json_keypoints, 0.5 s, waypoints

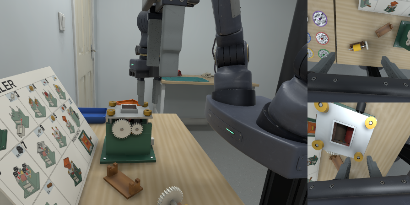R 410 -25 188, 0 0 -100, -92 -38 0, 38. L 438 269 325, 0 0 -100, 0 -100 0, 110. Base. Camera 490 553 345, -16 -95 -27, -99 15 6
{"right": {"points": [410.0, -24.3, 308.2, 437.0, -13.8, 188.2, 383.7, -35.8, 188.2]}, "left": {"points": [438.2, 269.5, 444.9, 438.0, 204.4, 324.9, 438.0, 334.4, 324.8]}, "base": [0.0, 0.0, 0.000]}

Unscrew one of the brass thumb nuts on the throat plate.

{"right": {"points": [409.6, -20.0, 280.9, 436.5, -9.0, 160.9, 383.3, -31.1, 160.8]}, "left": {"points": [438.6, 269.4, 444.7, 438.3, 204.3, 324.8, 438.3, 334.3, 324.7]}}
